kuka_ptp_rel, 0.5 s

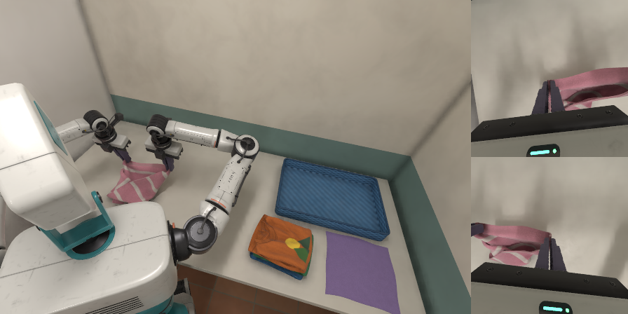R joints 108 46 -89 111 -85 97 99, 455 -198 156, 20 -6 -98, -55 -84 -6, 4. L joints 108 7 -101 67 -76 75 25, 578 -23 133, 22 -16 -96, -55 -83 1, 7. Torso joints 242. Base. Camera -267 -194 887, 67 -28 -69, -32 -94 7

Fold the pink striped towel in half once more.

R: PTP_REL {A1 5.07, A2 -5.78, A3 0.88, A4 -2.05, A5 -1.22, A6 5.16, A7 2.69}
R: GRIP(0.0)
L: PTP_REL {A1 5.52, A2 3.40, A3 1.77, A4 -0.58, A5 2.36, A6 1.81, A7 -3.40}
L: GRIP(7.8)
SET_torso({t1 -1.5})
